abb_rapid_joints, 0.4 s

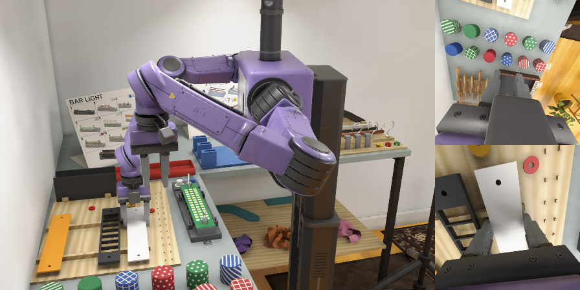R joints 95 -11 51 71 -52 -64 -8, 456 95 851, 0 0 -100, -99 -16 0, 55. L joints 134 99 68 124 -25 -146 8, 353 421 1132, 1 0 -100, -98 -21 0, 28. Torso joints 819. Base. Camera 254 1282 1540, -4 -93 -36, -100 4 -1
T_ROB_R: MoveAbsJ [95.4,-10.7,51.4,71.4,-51.7,-64.2,-8.1], vmax, fine, tool0;
T_ROB_R: g_MoveTo 55.0;
T_ROB_L: MoveAbsJ [134.2,99.0,68.4,124.3,-24.5,-145.5,8.1], vmax, fine, tool0;
T_ROB_L: g_MoveTo 28.3;
Set_torso [819.0];
Set_base [0.0,0.0,0.0];

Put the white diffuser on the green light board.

T_ROB_R: MoveAbsJ [97.8,-9.8,52.0,74.1,-50.9,-64.7,-7.0], vmax, fine, tool0;
T_ROB_R: g_MoveTo 45.0;
T_ROB_L: MoveAbsJ [134.2,99.0,68.4,124.4,-24.4,-145.6,8.2], vmax, fine, tool0;
Set_base [0.0,-0.1,0.0];
